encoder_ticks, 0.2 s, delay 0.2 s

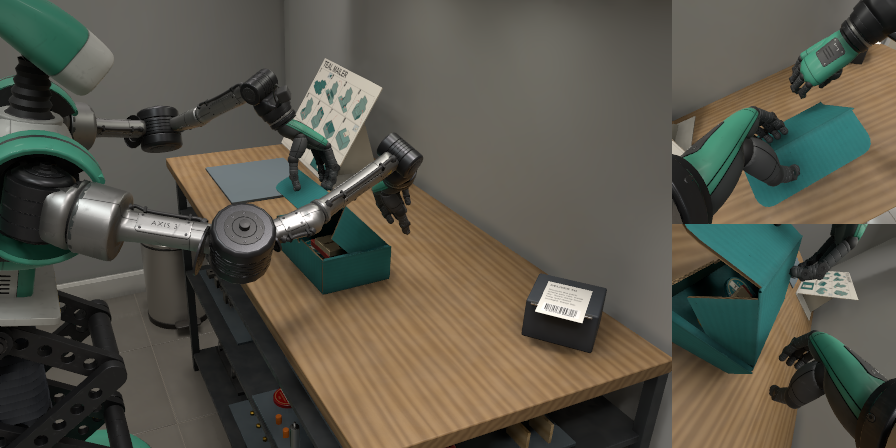R joints 86 28 -52 57 89 -72 -77, 716 -149 898, 40 0 -92, 4 100 2, 41, tips 15 18 124, 21 75 125, 4 75 125, -13 76 121, -27 77 110. L joints 85 23 -56 95 56 -85 64, 584 -23 954, -12 -34 -93, -99 6 11, 52, tips 15 -13 125, 21 -80 125, 4 -80 125, -13 -81 122, -27 -83 109. Torso joints 163. Base. Camera 92 -1202 1452, 38 82 -42, 91 -41 1
3029,2367,1457,2695,3058,1233,1175,41,15,18,124,21,75,125,4,75,125,-13,76,121,-27,77,110,3020,2314,1407,3131,2690,1076,2772,52,15,-13,125,21,-80,125,4,-80,125,-13,-81,122,-27,-83,109,163,0,0,2048

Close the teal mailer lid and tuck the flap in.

2993,2354,1407,2742,3043,1302,1193,42,15,18,124,21,75,125,4,75,125,-13,76,121,-28,77,110,3020,2314,1407,3131,2690,1076,2772,50,15,-15,124,21,-80,125,4,-80,126,-13,-81,122,-28,-83,109,163,0,0,2048
